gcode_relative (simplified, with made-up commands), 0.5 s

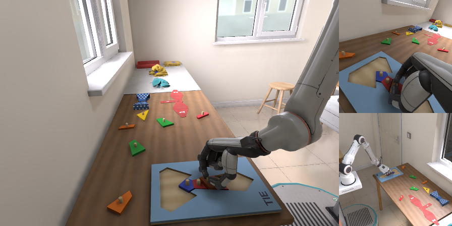R 627 149 27, 37 17 -91, 44 -90 1, 0, tips 25 50 154, 26 78 157, 9 64 88, -14 60 80, -31 59 72. Base. Camera 726 580 476, 3 -90 -43, -100 -1 -4

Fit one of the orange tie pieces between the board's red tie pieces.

G91 G1 X-0.1 Y0.1 Z-6.8
